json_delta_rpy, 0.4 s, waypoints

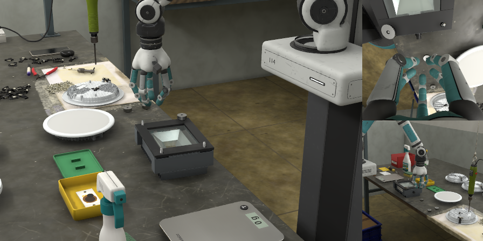R 424 -249 112, -1 0 -100, 34 -94 0, 34, tips 0 -25 147, 24 -8 147, 14 21 146, -15 20 147, -23 -7 146. Camera 1080 1187 716, -42 -82 -39, -89 46 0

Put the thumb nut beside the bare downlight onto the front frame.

{"arm": {"position": {"x": 10.3, "y": -21.0, "z": -34.5}, "rotation": {"roll": 0.1, "pitch": -0.3, "yaw": 45.8}, "thumb": {"thumb_x": 0.0, "thumb_y": -0.4, "thumb_z": 0.0}, "index": {"index_x": 0.2, "index_y": 0.3, "index_z": 0.0}, "middle": {"middle_x": 0.0, "middle_y": -0.1, "middle_z": 0.8}, "ring": {"ring_x": -0.2, "ring_y": 0.1, "ring_z": 0.1}, "little": {"little_x": 0.4, "little_y": 0.2, "little_z": 0.0}}}
